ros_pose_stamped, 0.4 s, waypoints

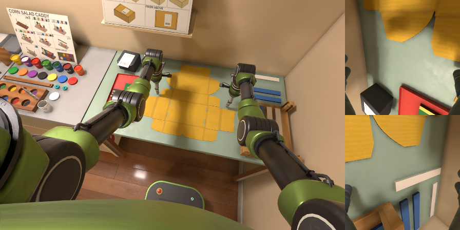R 748 -197 73, 54 0 -84, 84 1 54, 126, tips 0 -94 133, 12 94 134, -12 94 134. L 752 232 71, 54 0 -84, -84 -1 -54, 126, tips 0 94 133, 12 -93 134, -12 -93 134. Base. Camera 99 14 891, 45 10 -89, 21 -98 0
right_pose: {position: {x: 0.7477, y: -0.1975, z: 0.0726}, orientation: {x: 0.676, y: 0.680, z: 0.201, w: 0.200}}
right_gripper: {position: 0.1261}
right_thumb: {thumb_x: 0.0000, thumb_y: -0.0935, thumb_z: 0.1329}
right_index: {index_x: 0.0115, index_y: 0.0936, index_z: 0.1343}
right_middle: {middle_x: -0.0115, middle_y: 0.0936, middle_z: 0.1343}
left_pose: {position: {x: 0.7521, y: 0.2324, z: 0.0710}, orientation: {x: -0.681, y: 0.675, z: -0.200, w: 0.201}}
left_gripper: {position: 0.1261}
left_thumb: {thumb_x: 0.0000, thumb_y: 0.0939, thumb_z: 0.1328}
left_index: {index_x: 0.0115, index_y: -0.0928, index_z: 0.1341}
left_middle: {middle_x: -0.0115, middle_y: -0.0928, middle_z: 0.1341}
base: {forward: 0.0000, left: 0.0000, turn_left: 0.000}

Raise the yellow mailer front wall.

right_pose: {position: {x: 0.7463, y: -0.1970, z: 0.0742}, orientation: {x: 0.676, y: 0.680, z: 0.201, w: 0.200}}
right_thumb: {thumb_x: 0.0000, thumb_y: -0.0933, thumb_z: 0.1329}
right_index: {index_x: 0.0115, index_y: 0.0935, index_z: 0.1344}
right_middle: {middle_x: -0.0115, middle_y: 0.0935, middle_z: 0.1344}
left_pose: {position: {x: 0.7510, y: 0.2318, z: 0.0726}, orientation: {x: -0.681, y: 0.675, z: -0.200, w: 0.201}}
left_thumb: {thumb_x: 0.0000, thumb_y: 0.0946, thumb_z: 0.1322}
left_index: {index_x: 0.0115, index_y: -0.0930, index_z: 0.1343}
left_middle: {middle_x: -0.0115, middle_y: -0.0930, middle_z: 0.1343}
